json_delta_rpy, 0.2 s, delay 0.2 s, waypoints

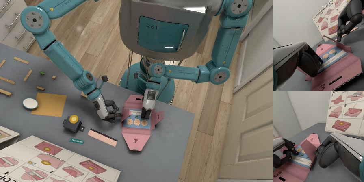R 469 -109 855, -10 77 -63, 99 13 0, 0, tips 21 44 80, 18 46 124, 6 44 75. L 447 -6 834, 48 -8 -87, -87 -11 -47, 0, tips 21 -44 80, 17 -47 124, 6 -43 75. Base. Camera 718 -29 1733, -40 -3 -92, -19 98 5

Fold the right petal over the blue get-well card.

{"right": {"position": {"x": -1.8, "y": 10.9, "z": 0.0}, "rotation": {"roll": -4.9, "pitch": -0.2, "yaw": 0.1}, "thumb": {"thumb_x": 1.1, "thumb_y": 0.9, "thumb_z": 1.3}, "index": {"index_x": -1.0, "index_y": 3.0, "index_z": 1.0}, "middle": {"middle_x": 0.0, "middle_y": 0.0, "middle_z": -0.1}}, "left": {"position": {"x": -0.9, "y": 0.2, "z": -3.3}, "rotation": {"roll": -0.7, "pitch": 0.7, "yaw": 0.0}, "thumb": {"thumb_x": 0.5, "thumb_y": -0.4, "thumb_z": -0.3}, "index": {"index_x": -0.2, "index_y": -0.5, "index_z": 0.2}, "middle": {"middle_x": -0.3, "middle_y": -0.6, "middle_z": 0.7}}, "base": {"forward": 0.0, "left": -0.1, "turn_left": 0.0}}
